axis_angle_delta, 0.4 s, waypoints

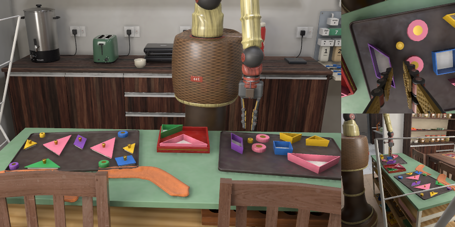R 453 305 110, -1 2 -100, -7 100 2, 22. Base. Camera 1829 484 675, -87 -33 -36, -35 94 0

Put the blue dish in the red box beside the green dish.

position: 0.0 10.6 -1.9; rotation: 0.31 0.02 0.95 8.1
base: 0.0 0.0 0.0
